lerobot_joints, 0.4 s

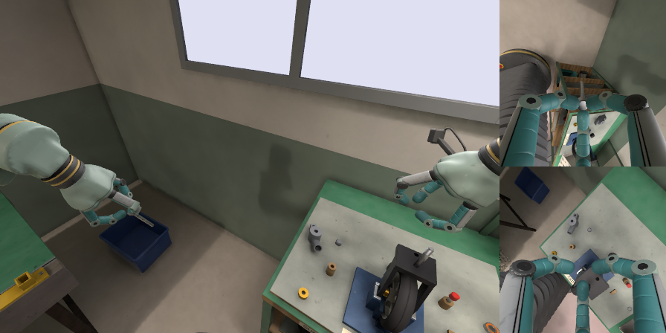R joints 136 71 -122 121 -96 83 -53, 433 -307 290, 28 28 -92, -20 -92 -34, 28, tips 0 -22 133, 19 11 132, -19 11 133. L joints 67 71 -49 123 -121 106 32, 436 310 231, 28 -27 -92, 94 29 19, 12, tips 0 14 132, 13 -7 132, -12 -7 132. Torso joints 424. Base. Camera 112 5 614, 80 5 -60, 6 -100 0
{"right_j1.pos": 136.4, "right_j2.pos": 70.7, "right_j3.pos": -122.2, "right_j4.pos": 120.5, "right_j5.pos": -96.2, "right_j6.pos": 83.3, "right_j7.pos": -53.4, "right_grip.pos": 20, "right_thumb_x.pos": 0.0, "right_thumb_y.pos": -21.5, "right_thumb_z.pos": 132.6, "right_index_x.pos": 19.2, "right_index_y.pos": 11.2, "right_index_z.pos": 132.5, "right_middle_x.pos": -19.1, "right_middle_y.pos": 11.1, "right_middle_z.pos": 132.6, "left_j1.pos": 67.0, "left_j2.pos": 71.1, "left_j3.pos": -48.8, "left_j4.pos": 123.0, "left_j5.pos": -121.1, "left_j6.pos": 105.6, "left_j7.pos": 31.6, "left_grip.pos": 8, "left_thumb_x.pos": 0.0, "left_thumb_y.pos": 13.8, "left_thumb_z.pos": 132.4, "left_index_x.pos": 12.6, "left_index_y.pos": -6.7, "left_index_z.pos": 132.1, "left_middle_x.pos": -12.4, "left_middle_y.pos": -6.5, "left_middle_z.pos": 132.2, "t1.pos": 423.8, "forward.pos": 0.0, "left.pos": 0.0, "turn_left.pos": 0.0}

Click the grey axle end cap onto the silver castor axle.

{"right_j1.pos": 126.5, "right_j2.pos": 65.1, "right_j3.pos": -125.1, "right_j4.pos": 117.2, "right_j5.pos": -96.1, "right_j6.pos": 71.2, "right_j7.pos": -43.5, "right_grip.pos": 20, "right_thumb_x.pos": 0.0, "right_thumb_y.pos": -21.7, "right_thumb_z.pos": 132.7, "right_index_x.pos": 19.3, "right_index_y.pos": 11.3, "right_index_z.pos": 132.4, "right_middle_x.pos": -19.1, "right_middle_y.pos": 11.2, "right_middle_z.pos": 132.5, "left_j1.pos": 67.0, "left_j2.pos": 71.1, "left_j3.pos": -48.8, "left_j4.pos": 122.9, "left_j5.pos": -121.1, "left_j6.pos": 105.7, "left_j7.pos": 31.5, "left_grip.pos": 0, "left_thumb_x.pos": 0.0, "left_thumb_y.pos": 0.7, "left_thumb_z.pos": 122.2, "left_index_x.pos": -2.3, "left_index_y.pos": 3.2, "left_index_z.pos": 120.0, "left_middle_x.pos": 1.7, "left_middle_y.pos": 4.2, "left_middle_z.pos": 119.2, "t1.pos": 423.8, "forward.pos": -0.1, "left.pos": 0.2, "turn_left.pos": 0.0}
